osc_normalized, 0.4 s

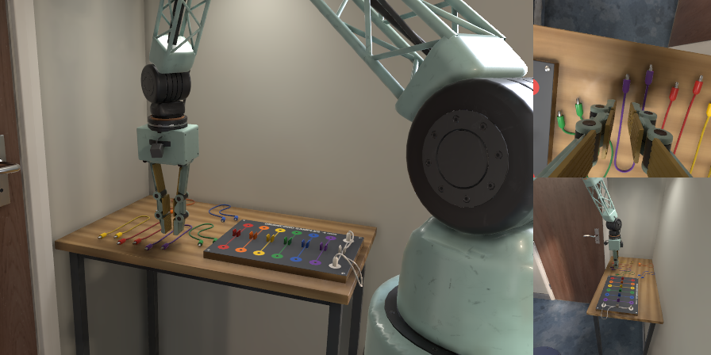R 686 -500 853, 0 -6 -100, 100 4 0, 20. Base. Camera 85 531 1284, 32 -91 -25, -94 -34 3

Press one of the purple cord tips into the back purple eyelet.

[0.003, 0.082, -0.132, -0.005, -0.001, 0.007, 0.78, 0.000, 0.000, 0.000]
